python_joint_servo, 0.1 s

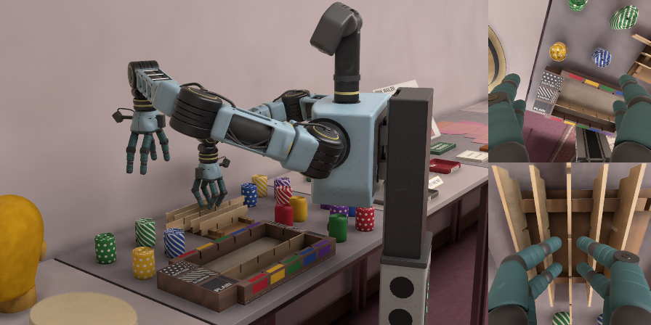R joints 86 46 -99 89 -93 78 65, 518 -228 888, 0 0 -100, -93 37 0, 17, tips 19 -17 131, 19 16 131, -19 17 131, -19 -18 130. L joints 115 32 -99 81 -70 97 -42, 521 156 1117, 0 0 -100, 0 -100 0, 112, tips 19 66 131, 19 -66 131, -19 -66 131, -19 66 131. Torso joints 702. Base. Camera -239 1597 1536, 32 -91 -25, -94 -33 -2
right.servo_j([1.507, 0.801, -1.728, 1.559, -1.617, 1.364, 1.141])
right.gripper.move(0.017)
right.move_thumb(0.019, -0.017, 0.131)
right.move_index(0.019, 0.016, 0.131)
right.move_middle(-0.019, 0.017, 0.131)
right.move_ring(-0.019, -0.018, 0.130)
left.servo_j([2.003, 0.567, -1.735, 1.406, -1.226, 1.701, -0.739])
left.gripper.move(0.112)
left.move_thumb(0.019, 0.066, 0.131)
left.move_index(0.019, -0.066, 0.131)
left.move_middle(-0.019, -0.066, 0.131)
left.move_ring(-0.019, 0.066, 0.131)
torso.move(0.702)
base.move(0.000, 0.000, 0.000)

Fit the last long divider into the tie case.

right.servo_j([1.466, 0.752, -1.739, 1.518, -1.642, 1.320, 1.159])
right.gripper.move(0.009)
right.move_thumb(0.019, -0.013, 0.131)
right.move_index(0.019, 0.011, 0.131)
right.move_middle(-0.019, 0.013, 0.131)
right.move_ring(-0.019, -0.015, 0.131)
left.servo_j([2.004, 0.568, -1.735, 1.410, -1.225, 1.701, -0.736])
